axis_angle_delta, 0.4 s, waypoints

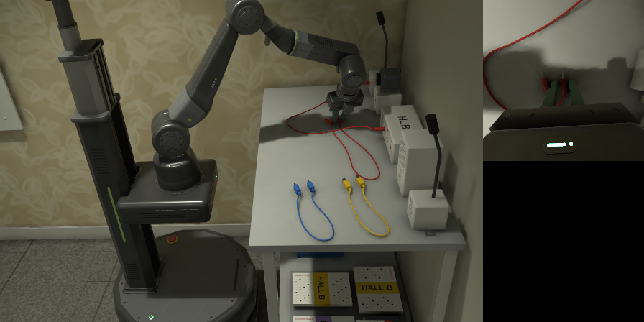R 603 180 17, -13 41 -91, 95 30 0, 22. Base. Camera 451 -1299 843, -11 83 -55, 99 7 -9

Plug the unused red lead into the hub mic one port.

position: 0.0 0.0 -0.3; gripper: 0.0
base: 0.0 0.0 0.0
